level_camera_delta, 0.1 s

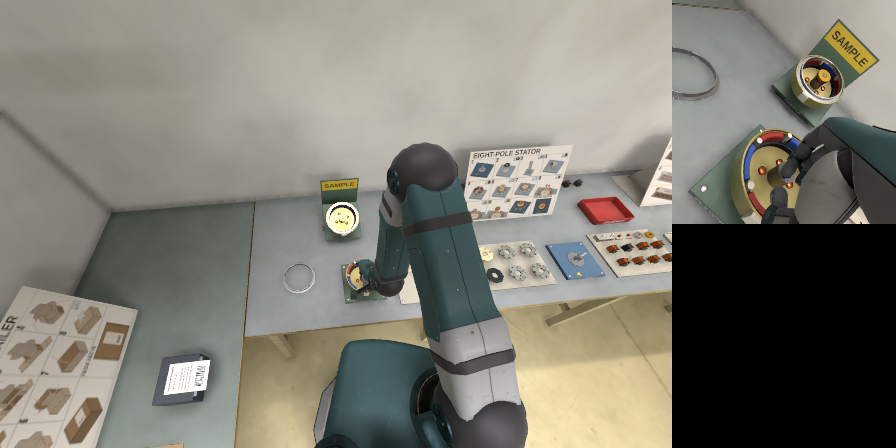R 96 866 364, -2 99 -10, -18 10 98, 6, tips 17 32 107, 18 62 108, 6 44 74. Base. Head 14 55. Camera 1758, 0 82 57, 100 0 0

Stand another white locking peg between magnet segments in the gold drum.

R547488518502513500501t500500500i500500500m500500500 B500500500
